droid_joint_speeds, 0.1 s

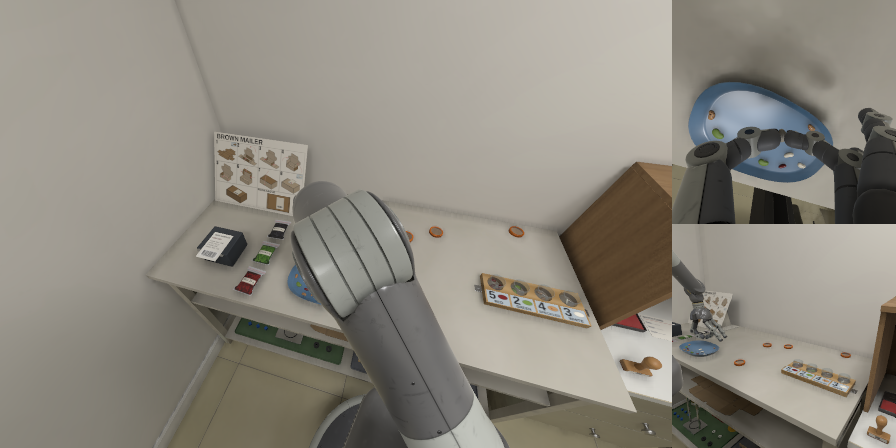R joints -74 39 -26 97 -2 58 78, 411 450 59, 7 -8 -99, 66 -75 11, 3, tips 0 -16 158, 30 104 172, 0 10 161, -30 105 172. Torso joints 695. Base. Camera 10 196 764, 60 33 -73, 48 -88 0

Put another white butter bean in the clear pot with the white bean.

[0.16, -0.40, 0.01, 0.25, -0.23, 0.12, -0.56, 1.00, 0.000, 0.000, 0.000, 0.000, 0.000, 0.000, 0.000, 0.000, 0.000, 0.000, 0.000, 0.000, -0.001, 0.000, 0.000, 0.00]
